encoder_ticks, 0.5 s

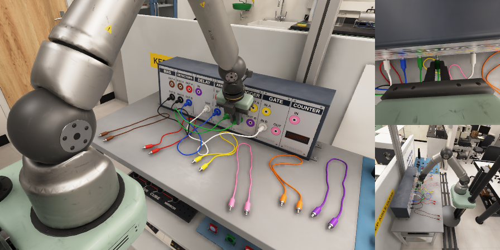R joints -3 38 -15 114 61 14 -65, 581 -71 899, 37 0 -93, 1 -100 0, 12. Torso joints 571. Base. Camera -78 -336 1306, 69 50 -53, 59 -81 1
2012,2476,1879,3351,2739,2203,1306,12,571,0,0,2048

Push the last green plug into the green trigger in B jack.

2009,2494,1875,3316,2735,2209,1319,0,571,0,0,2048
